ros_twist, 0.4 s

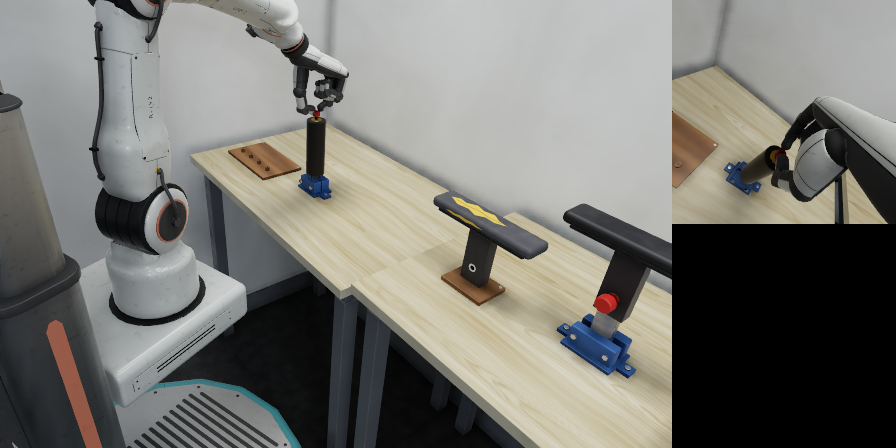R 644 67 961, 4 -1 -100, 97 -24 4, 2, tips 25 50 155, 26 82 157, 9 64 89, -14 60 80, -31 60 72. Base. Camera -379 -671 1424, 71 46 -53, 57 -82 4

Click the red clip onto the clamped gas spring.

twist: {linear: {x: 0.000, y: 0.000, z: -0.011}, angular: {x: 0.00, y: 0.00, z: 0.00}}
gripper: {position: 0.000}
thumb: {thumb_x: 0.000, thumb_y: 0.002, thumb_z: -0.002}
index: {index_x: 0.000, index_y: 0.000, index_z: 0.000}
middle: {middle_x: 0.000, middle_y: 0.000, middle_z: 0.000}
ring: {ring_x: 0.000, ring_y: 0.000, ring_z: 0.000}
little: {little_x: 0.000, little_y: 0.000, little_z: 0.000}
cmd_vel: {linear: {x: 0.000, y: 0.000}, angular: {z: 0.000}}
